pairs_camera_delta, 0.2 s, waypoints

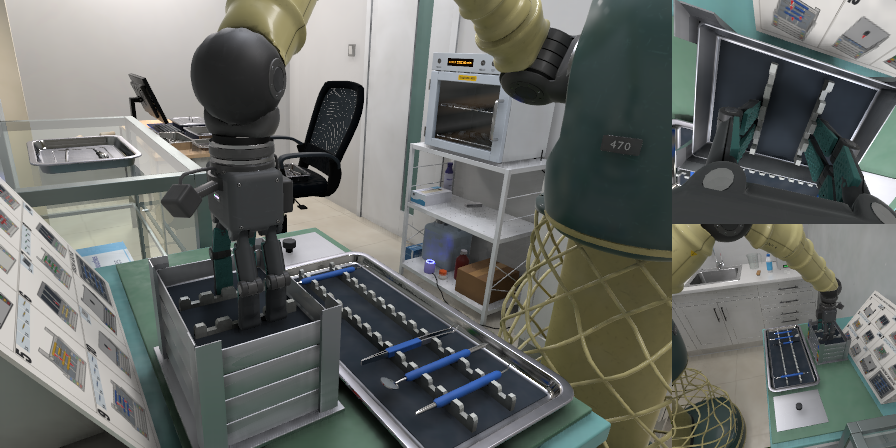R -98 78 511, -3 94 35, -52 -31 79, 69. Camera 375, 3 -94 -35

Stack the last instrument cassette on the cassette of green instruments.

position x=+0 y=+1 z=+0 rotation rx=-0.1 ry=+0.0 rz=+0.0 grip=+12
